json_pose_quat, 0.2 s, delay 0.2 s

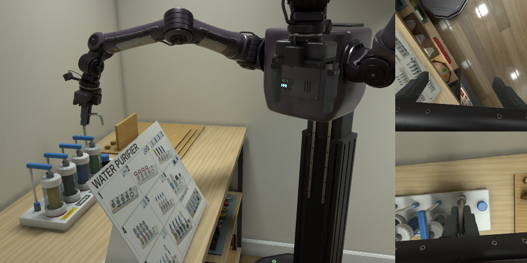R 557 -586 986, 13 -20 -97, -83 -56 0, 9. L 462 222 1178, 0 0 -100, 0 100 0, 110. Base. Camera 1113 620 1363, -64 -70 -32, -73 68 -2
{"right": {"position": [0.557, -0.586, 0.986], "rotation": [0.057, 0.877, -0.466, 0.106], "gripper": 0.009}, "left": {"position": [0.462, 0.222, 1.178], "rotation": [0.001, 0.000, -1.000, 0.000], "gripper": 0.110}, "base": [0.000, 0.000, 0.000]}

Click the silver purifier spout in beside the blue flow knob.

{"right": {"position": [0.556, -0.587, 0.975], "gripper": 0.000}, "left": {"position": [0.462, 0.221, 1.178]}}
